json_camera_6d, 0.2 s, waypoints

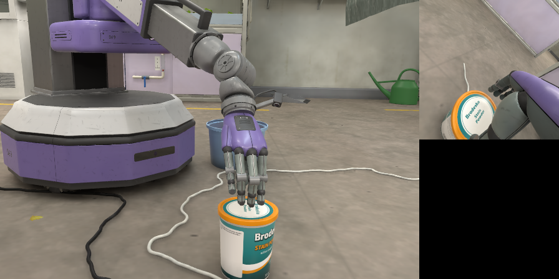R 74 88 652, -2 97 23, 13 23 -96, 82, tips 15 -1 122, 21 96 121, 4 96 123, -13 97 119, -29 96 101. Camera 402, 2 -97 -23
{"arm": {"position": [0.074, 0.088, 0.652], "rotation": [0.992, -0.009, 0.126, 0.125, 0.234, -0.964], "gripper": 0.082, "thumb": [0.015, -0.001, 0.122], "index": [0.021, 0.096, 0.121], "middle": [0.004, 0.096, 0.123], "ring": [-0.013, 0.097, 0.119], "little": [-0.029, 0.096, 0.101]}}

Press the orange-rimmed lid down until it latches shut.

{"arm": {"position": [0.075, 0.050, 0.644], "rotation": [0.992, -0.011, 0.127, 0.126, 0.231, -0.965], "gripper": 0.093, "thumb": [0.015, -0.008, 0.122], "index": [0.021, 0.102, 0.119], "middle": [0.004, 0.103, 0.123], "ring": [-0.013, 0.104, 0.119], "little": [-0.029, 0.100, 0.099]}}
